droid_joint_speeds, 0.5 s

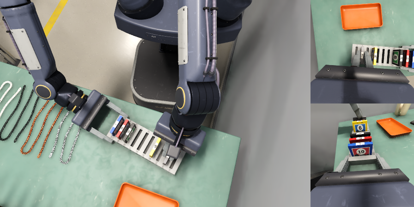R joints 27 48 9 98 59 46 40, 537 -147 819, 33 83 -45, 93 -37 0, 77. L joints 125 -65 117 84 57 43 138, 604 21 881, 40 -16 -90, -37 -93 0, 12. Torso joints 448. Camera 686 -1 1501, -33 -5 -94, -13 99 -1

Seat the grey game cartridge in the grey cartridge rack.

[0.00, 0.00, 0.00, 0.00, 0.00, 0.00, 0.00, 0.39, 0.04, -0.04, 0.06, 0.02, 0.05, -0.08, -0.06, 0.89, 0.000]
